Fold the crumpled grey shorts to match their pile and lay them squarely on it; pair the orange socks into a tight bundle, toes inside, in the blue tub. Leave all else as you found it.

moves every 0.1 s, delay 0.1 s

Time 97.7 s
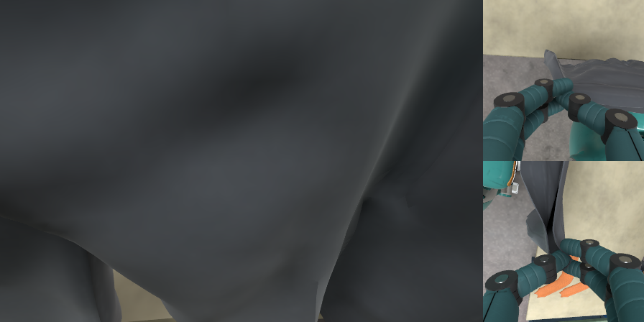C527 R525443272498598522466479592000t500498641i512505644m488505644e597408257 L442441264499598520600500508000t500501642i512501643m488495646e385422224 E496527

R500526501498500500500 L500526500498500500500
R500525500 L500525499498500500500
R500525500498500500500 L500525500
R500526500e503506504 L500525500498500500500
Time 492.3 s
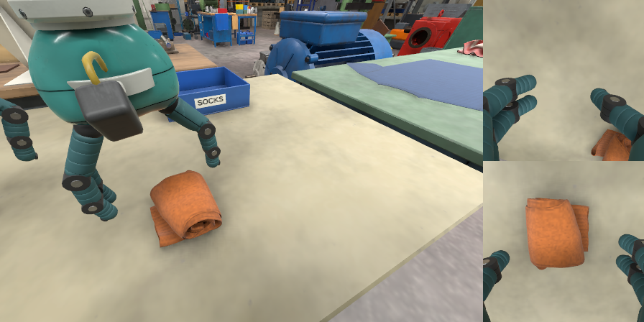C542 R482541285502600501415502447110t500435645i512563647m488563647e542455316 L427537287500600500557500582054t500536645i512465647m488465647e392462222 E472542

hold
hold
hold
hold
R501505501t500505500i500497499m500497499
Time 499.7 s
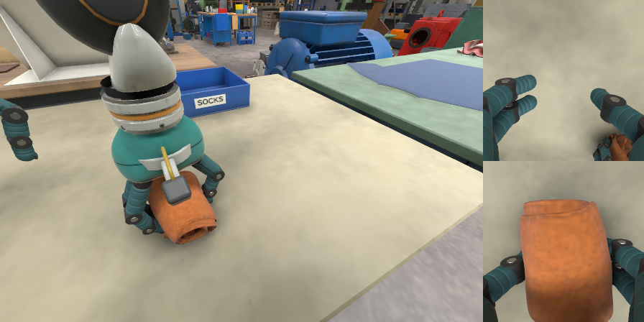C542 R484559286499600499416498447047t500468644i512533646m488532646e544467318 L427536287500600500557500582054t500536645i512465647m488465647e392462222 E472542

Rt500504500i500494500m500494500
Rt500499501i500498501m500498501
Rt500494502i500504501m500504501
Rt500489503i500509502m500509502
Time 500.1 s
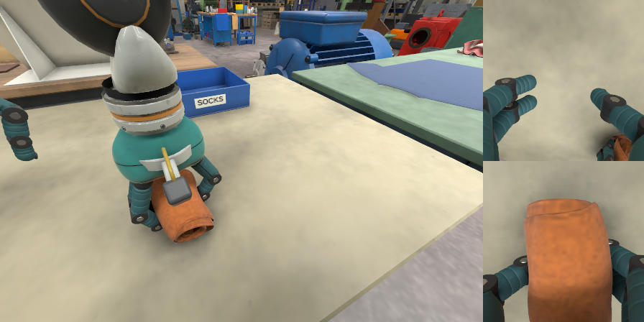C542 R484559286498600499416498446027t500478643i512522645m488522645e545467318 L427536287500600500557500582054t500536645i512465647m488465647e392462222 E472542

Rt500489502i500510501m500510501
Rt500489502m500508501
R501501501t500491501
Rt500493501
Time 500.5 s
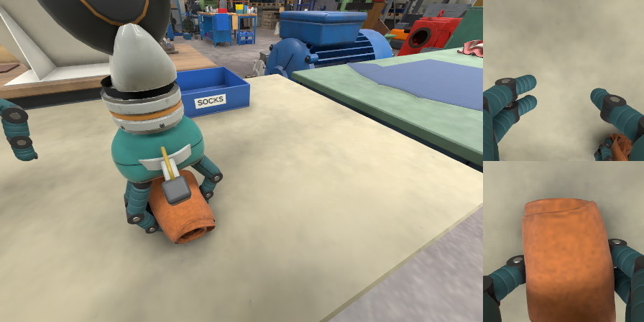C542 R484559286498600499416498447045t500469645i512532647m488531646e545467318 L427536287500600500557500582054t500536645i512465647m488465647e392462222 E472542

Rt500494500
Rt500498500
Rt500509499i500493499m500493499
Rt500521495i500486497m500485497
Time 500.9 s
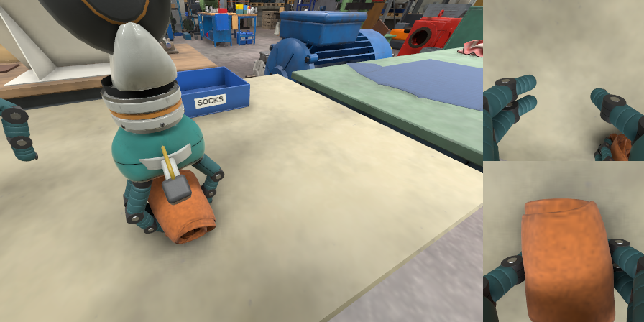C542 R484559286498600499416498446052t500464645i512533646m488533647e545467318 L427537287500600500557500582054t500536645i512465647m488465647e392462222 E472542

Rt500531490i500478494m500478494
Rt500524492i500481495m500481495
Rt500512496i500488497m500489497
Rt500499502i500498501m500498501
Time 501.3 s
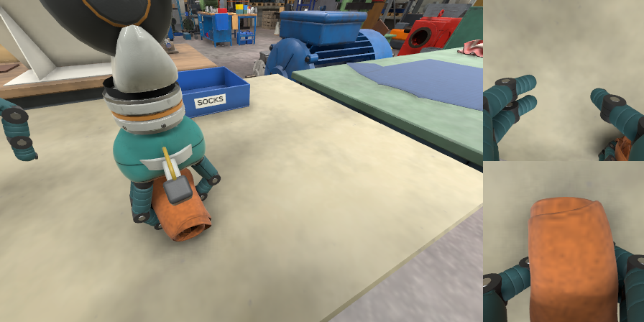C542 R484559286498600499416498447009t500489639i512516642m488516643e545467318 L427536287500600500557500582054t500536645i512465647m488465647e392462222 E472542

Rt500489505i500508503m500507503
Rt500482506i500513504m500513504
Rt500483505i500513503m500513503
Rt500488503
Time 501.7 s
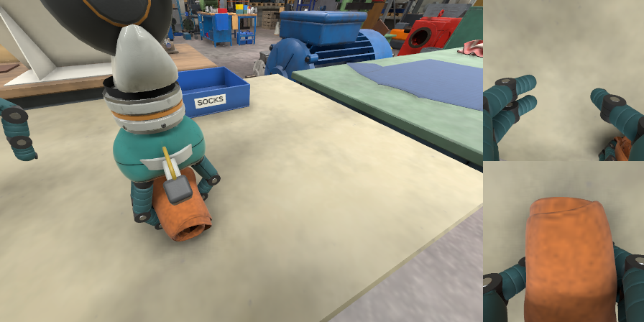C542 R484559286498600499416498446023t500480643i512520645m488520645e545467318 L427536287500600500557500582054t500536645i512465647m488465647e392462222 E472542

Rm500503500
Rt500495501i500501500
Rt500498501m500499500
Rt500506499i500495499m500495499
Rt500513497i500490498m500490498
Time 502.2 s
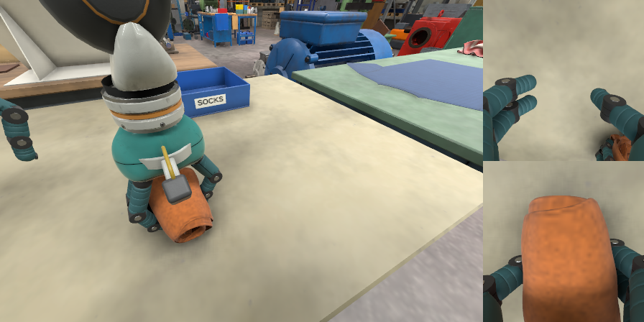C542 R484559286498600499416498447039t500471645i512528647m488528647e545467318 L427537287500600500557500582054t500536645i512465647m488465647e392462222 E472542

Rt500519494i500486496m500486496
Rt500513496i500489497m500489497
Rt500505499i500494499m500494499
Rt500499501i500499501m500499501
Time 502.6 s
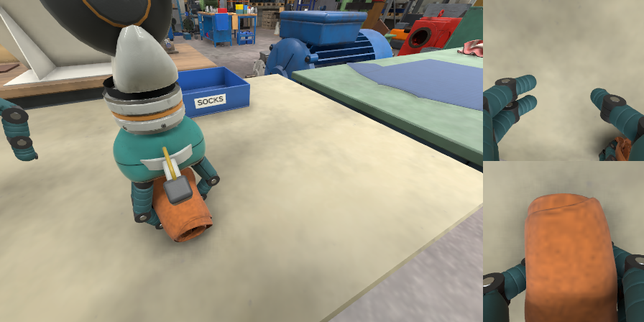C542 R484559286498600499416498446012t500487641i512516644m488516644e545467318 L427536287500600500557500582054t500536645i512465647m488465647e392462222 E472542

R501500500t500495503i500503502m500503502
Rt500491503i500506502m500506502
Rt500490503i500506502m500507502
Ri500505501
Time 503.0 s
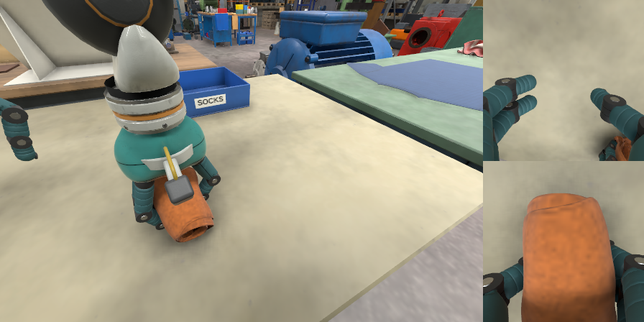C542 R484559286498600499416498446021t500481644i512520646m488519646e545467318 L427536287500600500557500582054t500536645i512465647m488465647e392462222 E472542

Rt500494502
Rt500501500i500498499m500498499
Rt500507498i500494498m500493498
Rt500512496i500490497m500489497
Rt500514495i500489497m500489497
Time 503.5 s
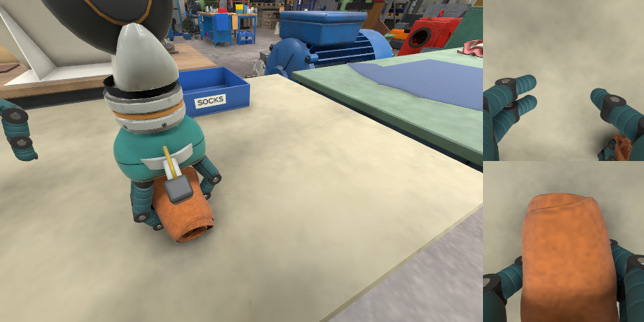C542 R484559286498600499416498447025t500479645i512521646m488521646e545467318 L427537287500600500557500582054t500536645i512465647m488465647e392462222 E472542

Rt500508497i500493498m500493498
Rt500502500i500497500m500498500
Rt500499502i500500501m500500501
Rt500497502i500501501m500501501
Rt500497502i500501501m500501501
hold
Rt500498501i500501501m500501501
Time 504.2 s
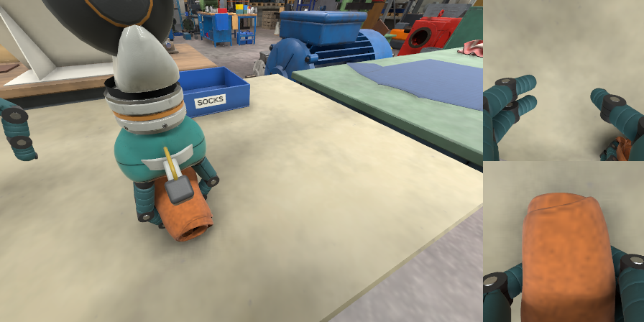C542 R484559286498600499416498446012t500485644i512515645m488514645e545467318 L427536287500600500557500582054t500536645i512465647m488465647e392462222 E472542

hold
Rm500501501
R500498500t500498501
R500493501e498492500
R500488501501500499500
R499487500
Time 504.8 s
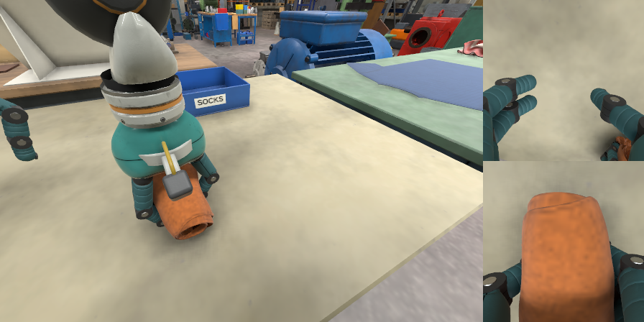C542 R484557287499600499416498446016t500483645i512516646m488516647e545466318 L427536287500600500557500582054t500536645i512465647m488465647e392462222 E472542

R499487500
R500487501
R500487503501499498500
R500486506502496497500
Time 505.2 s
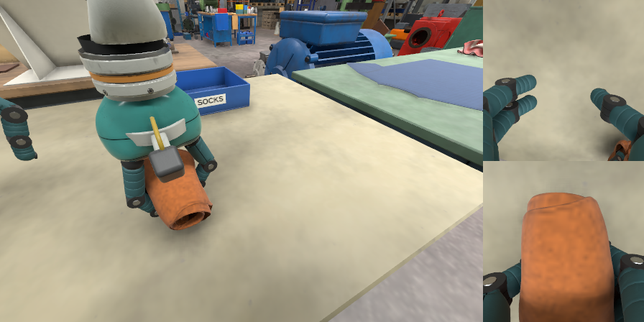C542 R484551287499600500416500447016t500483645i512516646m488516647e545462318 L427536287500600500557500582054t500536645i512465647m488465647e392462222 E472542

R500484509502494496500
R500484510503493496500
R500484510503493496500
R500484509503493496500
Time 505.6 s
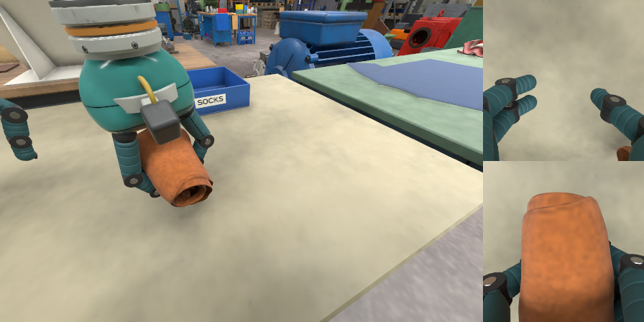C542 R484545291505600504421506439016t500483645i512516646m488516647e544457317 L427536287500600500557500582054t500536645i512465647m488465647e392462222 E472542

R500484510503493496500
R500484510503493496500
R500486513503492496500
R500489518504490497500
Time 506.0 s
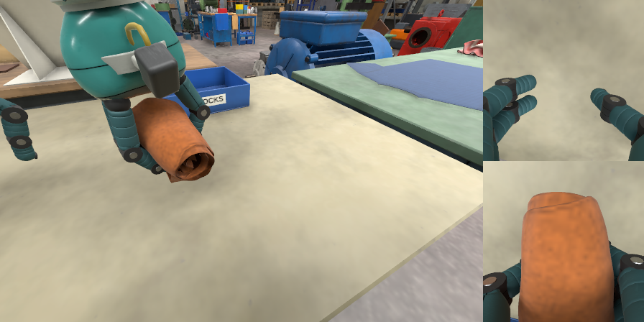C542 R484538295510599509428513432016t500483645i512516646m488516647e543452316 L427536287500600500557500582054t500536645i512465647m488465647e392462222 E472542

R500492522505489497500
R499492524505488497500e500490498
R499492524505488497500
R499492524505489498500
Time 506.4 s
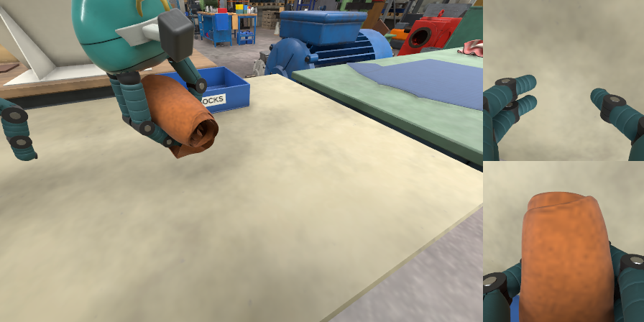C542 R484534305512598517441521422016t500483645i512516646m488516647e543449316 L427536287500600500557500582054t500536645i512465647m488465647e392462222 E472542

R499493523505489497500
R499493523505488497500
R499493523505488497500
R499492524505489497500
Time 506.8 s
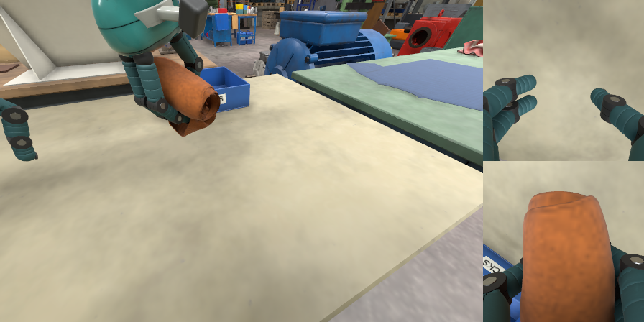C542 R483531315512596526457529415016t500483645i512516646m488516647e544446315 L427536287500600500557500582054t500536645i512465647m488465647e392462222 E472542

R499492524505489498500
R499492523505488498500
R500494518504491498500
R500497509
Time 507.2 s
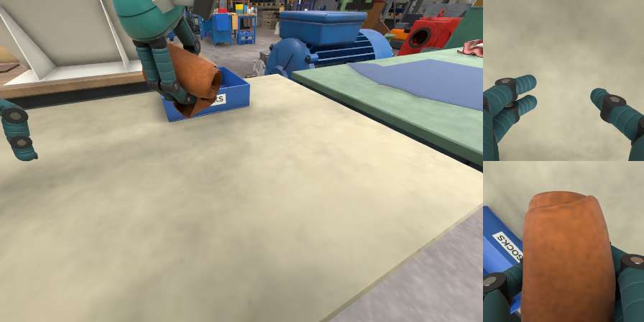C542 R483528326510593535473536411016t500483645i512516646m488516647e545445316 L427536287500600500557500582054t500536645i512465647m488465647e392462222 E472542

R500500502501499500500
hold
hold
hold
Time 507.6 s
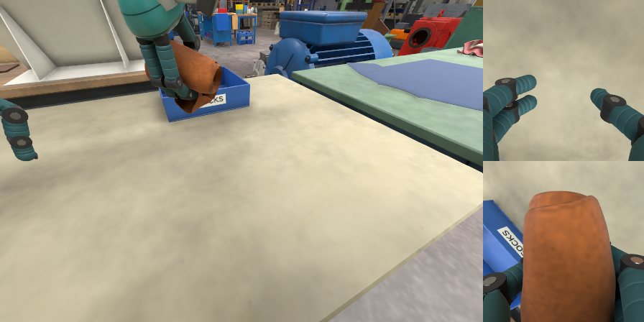C542 R483527327510593536474538411016t500483645i512516646m488516647e546444316 L427536287500600500557500582054t500536645i512465647m488465647e392462222 E472542

hold
R502500500 B500501501
R506500501500501500500 B501502503
R509500501e506495500 B502503506
R513500502500502499500 B503504510
R516500502500503500500 B504505513
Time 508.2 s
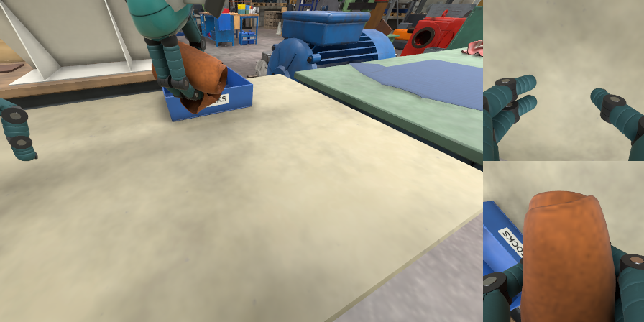C542 R486527327510593536474538411016t500483645i512516646m488516647e548443316 L427536287500600500557500582054t500536645i512465647m488465647e392462223 E472542

R520500502499503500500 B504506515
R523500502499503500500 B505508516
R526500502500504500500 B505509518
R528500502500504500500 B506509520
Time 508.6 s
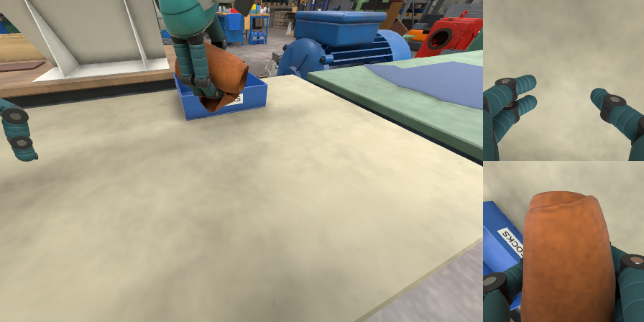C542 R495527328512593535469537412016t500483645i512516646m488516647e556442317 L427537287500600500557500582054t500536645i512465647m488465647e392462223 E472542

R530500502500504499500 B506509522
R532500502500505499500 B507510523
R532500501500505500500 B507511523
R531500500500505500500e527494498 B507511523
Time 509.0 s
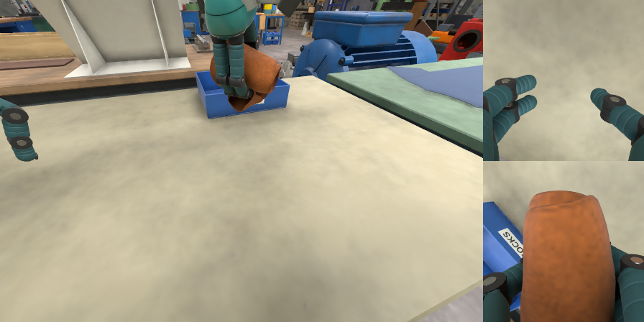C542 R508527329515593534464537415016t500483645i512516646m488516647e567441317 L427537287500600500557500582054t500536645i512465647m488465647e393462223 E472542

R531500499500505499500 B506510523
R532500499500505499500 B506510523
R530500499500504500500 B506510522
R528500498500504500500 B506509520
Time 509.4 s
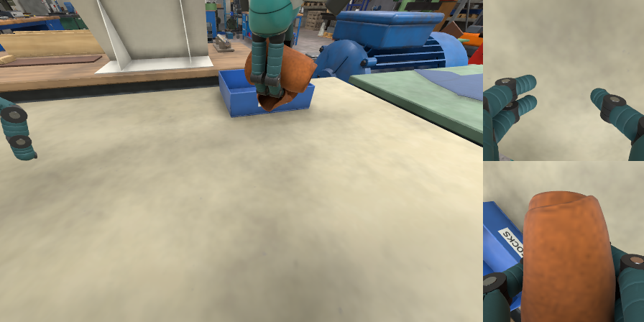C542 R522527329517593533458538418016t500483645i512516646m488516647e578439316 L427536287500600500557500582054t500536645i512465647m488465647e392462223 E472542

R525500498500504500500 B506508518
R523500498500503500500 B505507516
R520500498500503500500 B504507514
R516500498 B503506512
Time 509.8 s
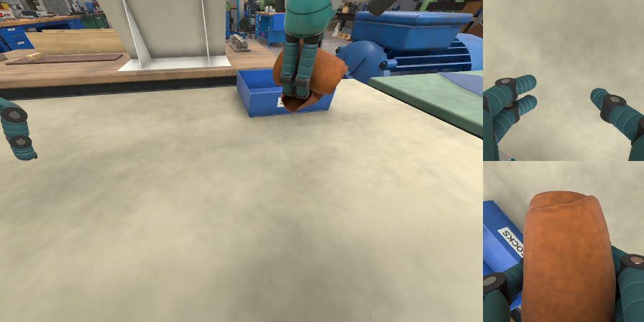C542 R532527328518593532454537420016t500483645i512516646m488516647e588439314 L427536287500600500557500582054t500536645i512465647m488465647e392462223 E472542

R512500498500502499500 B503504509
R508500499 B502502506
hold
R502500500
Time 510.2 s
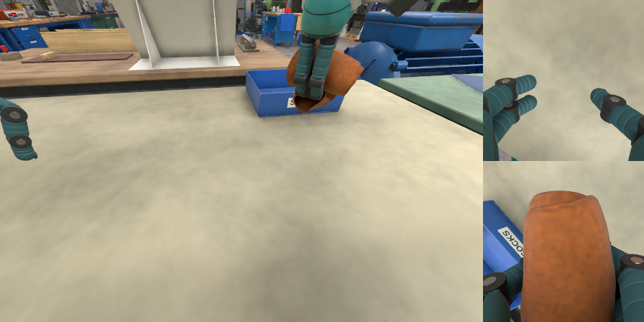C542 R537527327520593532452538421016t500483645i512516646m488516647e592439313 L427536287500600500557500582054t500536645i512465647m488465647e392462222 E472542

hold
hold
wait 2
E496495
E482478
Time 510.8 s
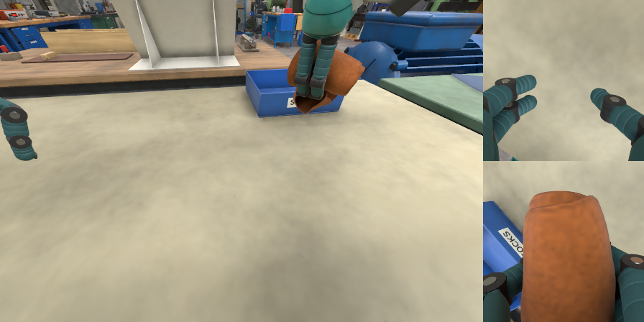C542 R537527327520593532452538421016t500483645i512516646m488516647e592439313 L427536287500600500557500582054t500536645i512465647m488465647e392462222 E472542

E465458
E458449
E467460
hold
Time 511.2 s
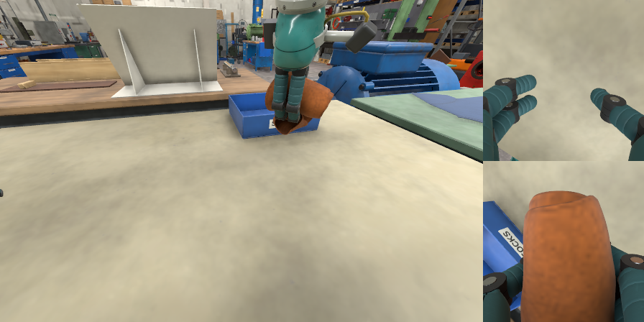C534 R526530329516593534461538416016t500483645i512516646m488516647e582442321 L421539277500600500548500588054t500536645i512465647m488465647e393465209 E466534

hold
hold
hold
hold
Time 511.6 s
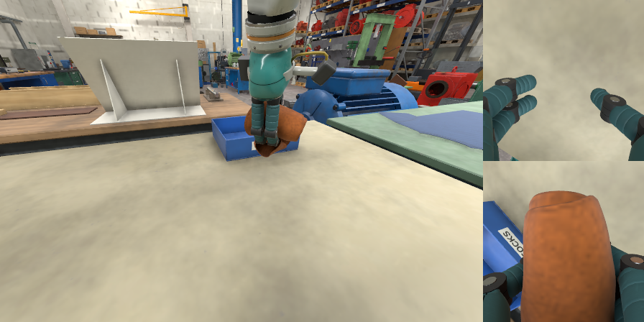C529 R519532330514593535466538414016t500483645i512516646m488516647e576444325 L418541271500600500542500591054t500536645i512465647m488465647e395467201 E462530

hold
R500499512499496500500
R501498525498492500500
R501498530498490501500
R501498530499490501500
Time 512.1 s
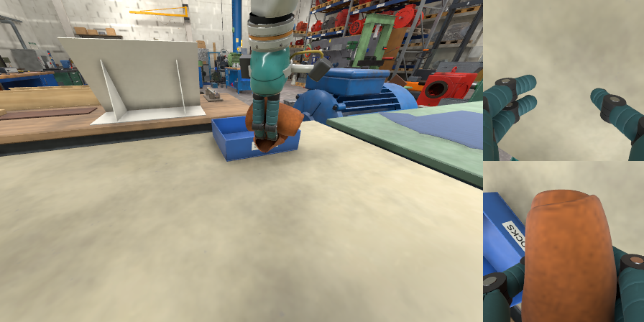C529 R520531336512593534473536411016t500483645i512516646m488516647e579444325 L418541271500600500542500591054t500536645i512465647m488465647e395467201 E462530

R500498530499490501500
R500498529498490501500
R500498529498490501500
R500497530499490501500
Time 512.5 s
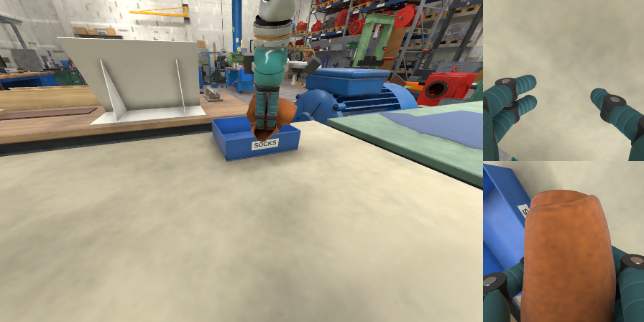C529 R519531349505594533486533407016t500483645i512516646m488516647e584445324 L418541271500600500542500591054t500536645i512465647m488465647e395467201 E462530

R501497530499490501500
R500498529498490500500
R499500528498490500500e497500501
R497503527497491500500
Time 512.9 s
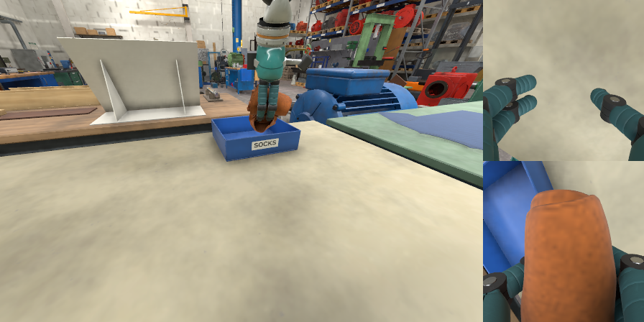C529 R519530362500595530500530405016t500483645i512516646m488516647e586446324 L418541271500600500542500591054t500536645i512465647m488465647e395467201 E462530

R497504526497491500500
R497504526497491500500
R498504526497492500500
R497505526496492500500
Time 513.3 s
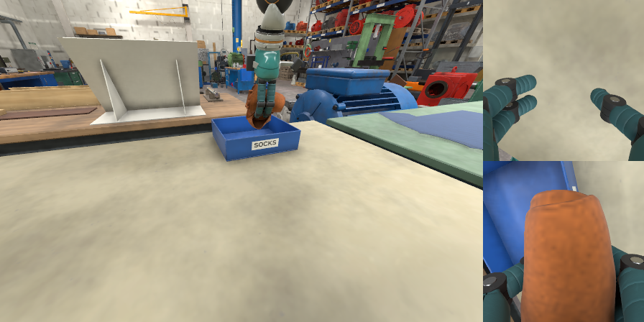C529 R518532373497597525513525404016t500483645i512516646m488516647e582448325 L418541271500600500542500591054t500536645i512465647m488465647e395467201 E462530

R497505526496491499500
R497504526497491499500
R497504526497492500500
R498506525497492500500
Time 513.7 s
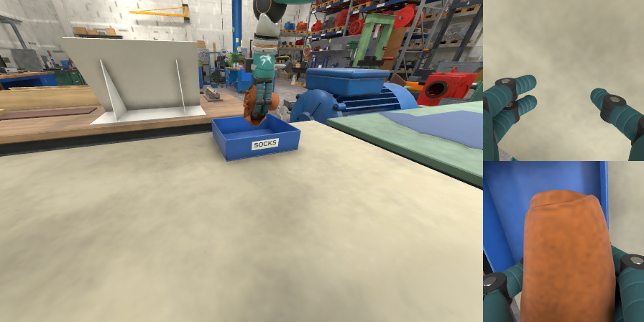C529 R517534384495598519525519405016t500483645i512516646m488516647e576453327 L418541271500600500542500591054t500536645i512465647m488465647e395467201 E462530

R498511516498495500500
R499516507
R500519503500500499500
R500519503500500499500e490509502
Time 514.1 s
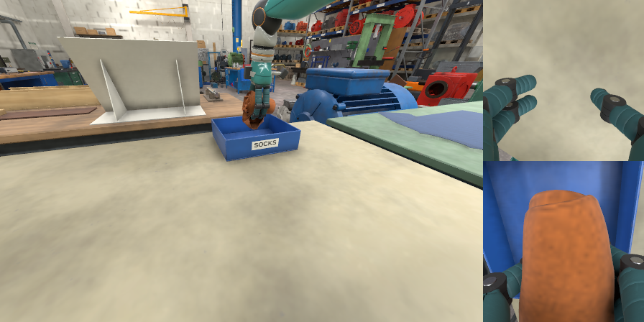C529 R516539390495599515530516406016t500483645i512516646m488516647e569459329 L418541271500600500542500591054t500536645i512465647m488465647e395467201 E462530

R499520502499500500500e490510502
R499519502499500500500
R499520502
R499519503499500500500
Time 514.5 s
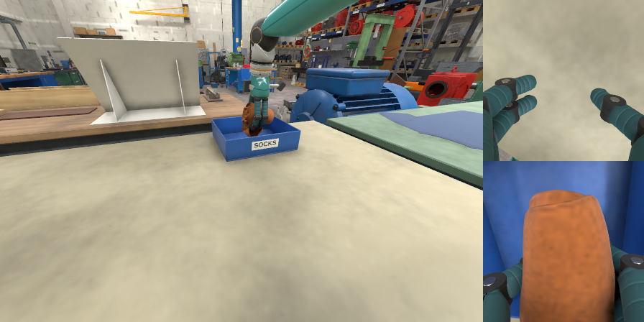C529 R516548391495599514531515406016t500483645i512516646m488516647e566463330 L418541271500600500542500591054t500536645i512465647m488465647e395467201 E462530

R499514504
R499511505
R498509505
R499510505
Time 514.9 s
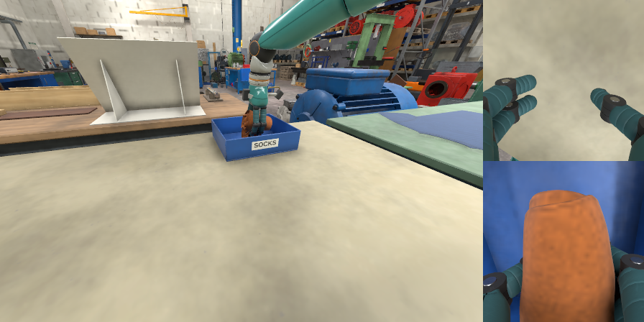C529 R515554393495599513531514406016t500483645i512516646m488516647e562469330 L418541271500600500542500591054t500536645i512465647m488465647e395467201 E462530

R498509506
R499509506
R498509506
R499508506
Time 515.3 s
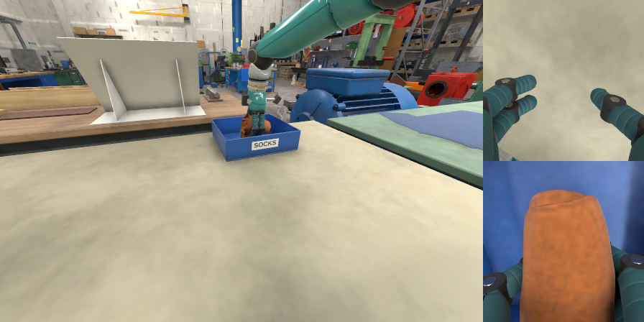C529 R515558395495599513531514406016t500483645i512516646m488516647e558473330 L418541271500600500542500591054t500536645i512465647m488465647e395467201 E462530

R499505503
hold
hold
hold
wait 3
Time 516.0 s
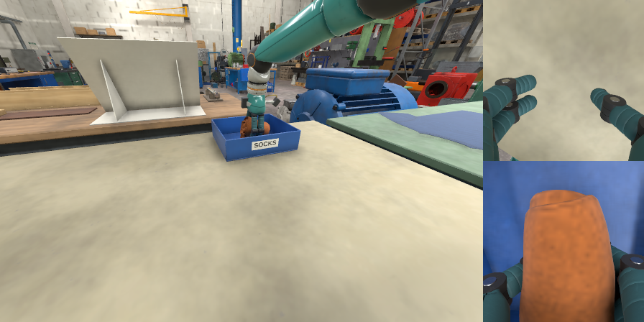C529 R514559396495599513531514406016t500483645i512516646m488516647e555476329 L418541271500600500542500591054t500536645i512465647m488465647e395467201 E462530

R500502500499500499500
R500504500498500499500
Rt500498500i500502500m500502500
Rt500497500i500503500m500503500
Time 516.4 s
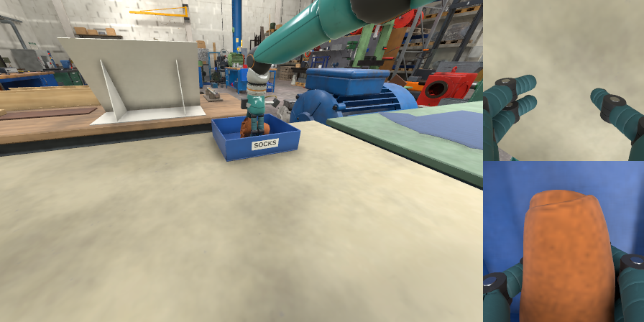C529 R514560396496599512531512406016t500483645i512516646m488516647e554478329 L418541271500600500542500591054t500536645i512465647m488465647e395467201 E462530

Rt500491500i500509500m500509500
Rt500496500i500504500m500504500
Rt500492500i500509500m500509500
Rt500496500i500504500m500504500
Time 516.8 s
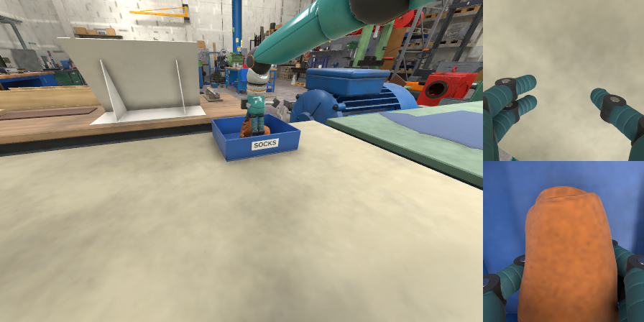C529 R514560396496599512531512406029t500476645i512522646m488522647e553478329 L418541271500600500542500591054t500536645i512465647m488465647e395467201 E462530

Rt500493500i500507500m500507500
R500500500499500500500t500496500i500504500m500504500
Rt500494500i500506500m500506500
hold
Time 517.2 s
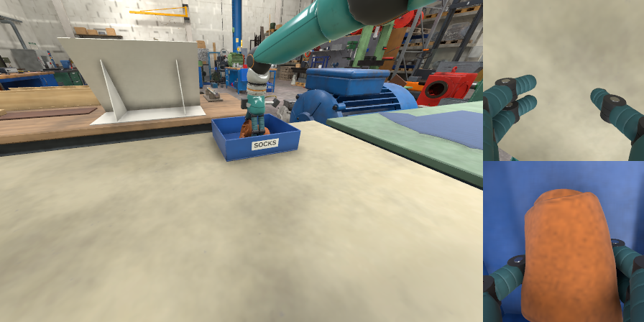C529 R514560396496599511531511406042t500470645i512529646m488529647e553478329 L418541271500600500542500591054t500536645i512465647m488465647e395467201 E462530

Rt500495500i500505500m500505500
Rm500504500
Rt500495500i500505500m500505500
hold
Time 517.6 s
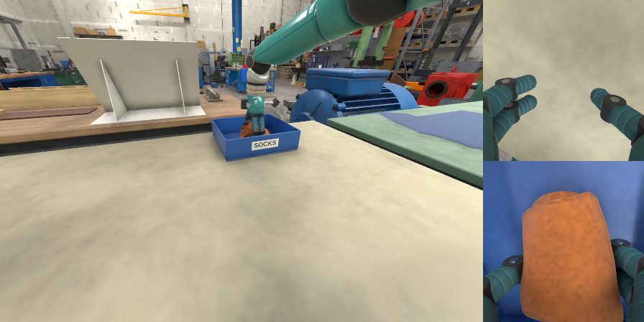C529 R514560396496599511531511406052t500465645i512534646m488534647e552479328 L418541271500600500542500591054t500536645i512465647m488465647e395467201 E462530

Rt500495500i500505500m500505500
R500499500
Rt500496500i500505500m500505500
Rt500496500
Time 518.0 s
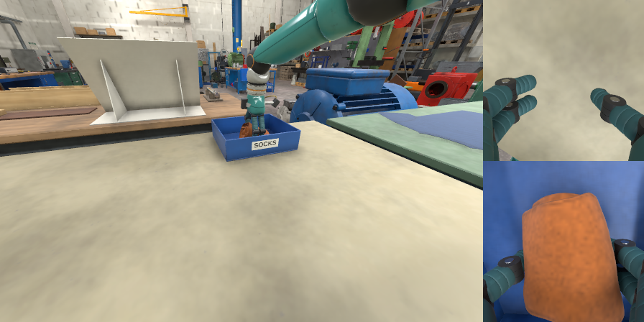C529 R514560396496599511531511406061t500460645i512539646m488539647e553478329 L418541271500600500542500591054t500536645i512465647m488465647e395467201 E462530

Rt500495500i500505500m500505500
hold
Rt500496500i500505500m500505500
Rt500497500
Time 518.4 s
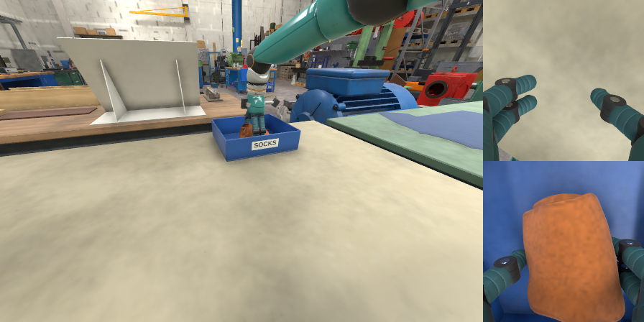C529 R514560396496599511531511406071t500455645i512543646m488543647e553478329 L418541271500600500542500591054t500536645i512465647m488465647e395467201 E462530

Rt500495500i500505500m500505500
R500500500499500500500
Rt500495500i500505500m500505500
R500500499
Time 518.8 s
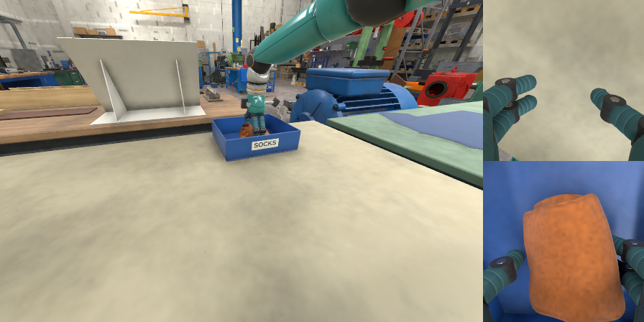C529 R514560396496599510531511405080t500451645i512548646m488548647e552479328 L418541271500600500542500591054t500536645i512465647m488465647e395467201 E462530

Rt500496500i500505500m500505500
Rt500497500
hold
hold
hold
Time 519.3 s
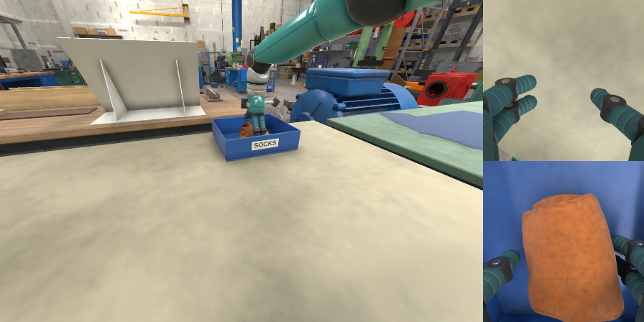C529 R514560396496599510531510405090t500446645i512553646m488553647e552479328 L418541271500600500542500591054t500536645i512465647m488465647e395467201 E462530

R500497499t500498500i500501500m500501500
R501494499
R501492499i500501500
R500492498
R500493498
